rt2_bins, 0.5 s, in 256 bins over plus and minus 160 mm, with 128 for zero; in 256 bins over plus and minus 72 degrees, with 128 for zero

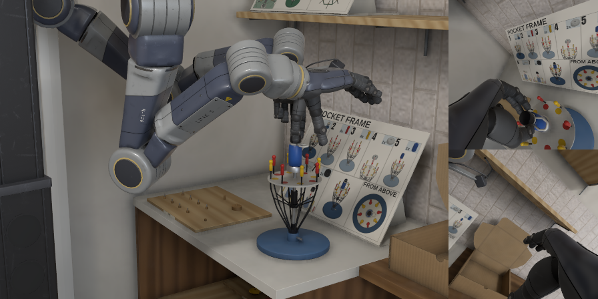R 381 -361 376, 57 -9 -82, 81 -14 57, 96, tips 15 -12 123, 21 106 124, 4 106 125, -13 107 122, -28 104 102. L 533 -87 275, 0 -1 -100, -74 -68 0, 23, tips 15 -27 124, 24 -65 125, 7 -65 125, -10 -40 66, -21 -39 59. Base. Camera -487 -1110 597, 60 76 -24, 78 -62 0

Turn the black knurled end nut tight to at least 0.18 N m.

0 128 128 128 128 128 128 0 128 128 128 128 128 128 128 128 128 128 128 128 128 128 128 129 128 128 128 128 114 246 129 114 124 127 133 126 128 132 126 128 128 125 129 128 126 128 128 128
